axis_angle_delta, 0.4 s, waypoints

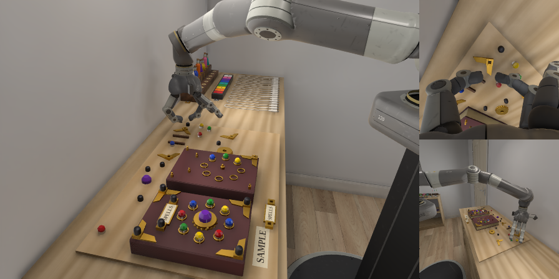R 545 -501 56, -1 1 -100, -98 -19 1, 23, tips 0 -24 158, 30 122 160, 0 22 160, -30 124 157. Base. Camera 707 467 502, -22 -85 -47, -97 24 3

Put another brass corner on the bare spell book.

position: 0.2 -1.3 -1.4; rotation: -0.12 -0.13 -0.98 2.6; gripper: 2.3; thumb: 0.0 0.0 0.1; index: 0.0 0.3 -0.3; middle: 0.0 0.1 0.0; ring: 0.0 0.0 0.0
base: 0.0 0.0 0.0
